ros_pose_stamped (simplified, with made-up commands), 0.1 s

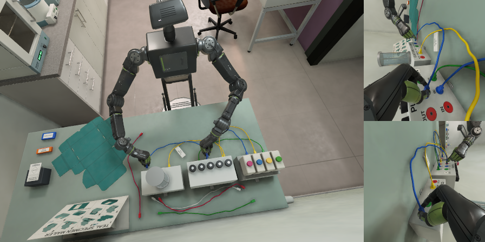R 620 -285 54, 68 4 -73, -5 100 0, 2, tips 16 35 124, 16 58 125, 7 45 63, -10 43 56, -22 42 51. L 623 113 109, 69 0 -72, 2 100 2, 0, tips 15 -37 124, 15 -60 126, 7 -45 63, -10 -43 56, -22 -42 50. Base. Camera 869 -3 1175, -42 -1 -91, 14 99 -7
right_pose: {position: {x: 0.6196, y: -0.2855, z: 0.0541}, orientation: {x: -0.024, y: 0.931, z: 0.010, w: 0.364}}
right_gripper: {position: 0.0018}
right_thumb: {thumb_x: 0.0160, thumb_y: 0.0348, thumb_z: 0.1240}
right_index: {index_x: 0.0158, index_y: 0.0580, index_z: 0.1251}
right_middle: {middle_x: 0.0065, middle_y: 0.0452, middle_z: 0.0627}
right_ring: {ring_x: -0.0101, ring_y: 0.0429, ring_z: 0.0556}
right_little: {little_x: -0.0221, little_y: 0.0415, little_z: 0.0507}
left_pose: {position: {x: 0.6229, y: 0.1133, z: 0.1093}, orientation: {x: 0.011, y: 0.927, z: 0.006, w: 0.374}}
left_gripper: {position: 0.0004}
left_thumb: {thumb_x: 0.0151, thumb_y: -0.0370, thumb_z: 0.1244}
left_index: {index_x: 0.0155, index_y: -0.0598, index_z: 0.1260}
left_middle: {middle_x: 0.0068, middle_y: -0.0452, middle_z: 0.0625}
left_ring: {ring_x: -0.0104, ring_y: -0.0430, ring_z: 0.0557}
left_little: {little_x: -0.0220, little_y: -0.0419, little_z: 0.0505}
base: {forward: 0.0000, left: 0.0000, turn_left: 0.000}

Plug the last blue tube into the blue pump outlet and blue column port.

right_pose: {position: {x: 0.6284, y: -0.2865, z: 0.0530}, orientation: {x: -0.060, y: 0.935, z: 0.027, w: 0.350}}
right_gripper: {position: 0.0000}
right_thumb: {thumb_x: 0.0165, thumb_y: 0.0457, thumb_z: 0.1208}
right_index: {index_x: 0.0175, index_y: 0.0472, index_z: 0.1212}
right_ring: {ring_x: -0.0102, ring_y: 0.0431, ring_z: 0.0553}
right_little: {little_x: -0.0218, little_y: 0.0416, little_z: 0.0508}
left_pose: {position: {x: 0.6294, y: 0.1139, z: 0.1082}, orientation: {x: 0.027, y: 0.931, z: -0.001, w: 0.365}}
left_gripper: {position: 0.0000}
left_thumb: {thumb_x: 0.0166, thumb_y: -0.0494, thumb_z: 0.1201}
left_index: {index_x: 0.0181, index_y: -0.0460, index_z: 0.1213}
left_ring: {ring_x: -0.0106, ring_y: -0.0427, ring_z: 0.0556}
left_little: {little_x: -0.0214, little_y: -0.0415, little_z: 0.0507}
base: {forward: -0.0001, left: 0.0000, turn_left: 0.000}
